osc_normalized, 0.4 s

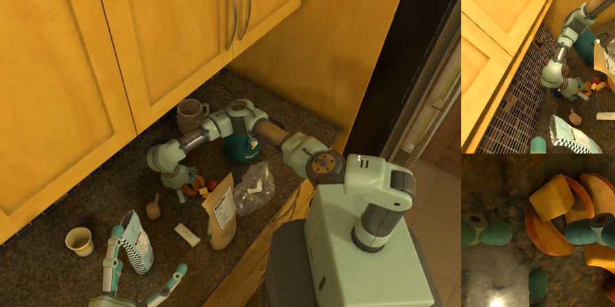R 451 -429 938, -18 -17 -97, -92 37 11, 49, tips 0 -32 134, 29 16 134, -28 16 134. L 481 40 1415, -26 -96 -7, -94 26 -20, 142, tips 0 82 147, 71 -41 147, -71 -41 147. Base. Camera 332 348 2105, -4 -62 -78, -100 5 1

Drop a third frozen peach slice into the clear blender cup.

[0.050, 0.062, -0.076, 0.051, -0.052, 0.026, 0.31, 0.000, 0.000, 0.000, 0.000, 0.000, 0.000, 0.000, 0.000, 0.000, -0.002, 0.000, 0.001, 0.000, 0.000, 0.000, -1.00, 0.000, 0.000, 0.000, 0.000, 0.000, 0.000, 0.000, 0.000, 0.000, 0.000, 0.000, 0.000]
